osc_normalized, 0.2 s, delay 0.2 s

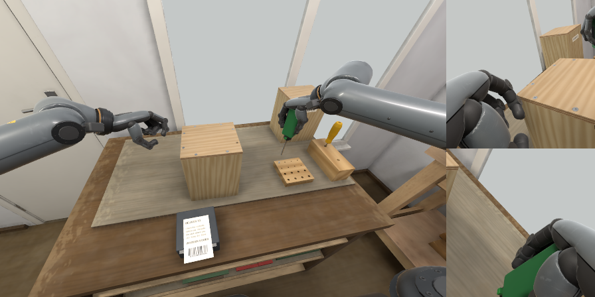R 570 -303 237, 1 1 -100, 96 29 1, 34, tips 3 20 122, 25 67 124, 6 74 124, -15 76 121. L 540 125 253, -2 -46 -89, -82 52 -25, 8, tips 17 -30 107, 25 -64 109, 6 -44 75, -13 -40 66. Base. Head -8 43. Camera 133 -12 573, 73 -10 -68, -14 -99 0

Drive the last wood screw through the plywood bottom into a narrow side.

[0.003, -0.004, -0.015, 0.000, 0.000, 0.000, 0.59, 0.000, 0.000, 0.000, 0.000, 0.000, 0.000, 0.000, 0.000, 0.000, 0.000, 0.000, 0.000, 0.000, 0.000, 0.000, 0.000, 0.000, 0.000, 0.84, 0.000, 0.000, 0.000, 0.000, 0.000, 0.000, 0.000, 0.000, 0.000, 0.000, 0.000, 0.000, 0.000, 0.000, 0.000, 0.000, 0.000]
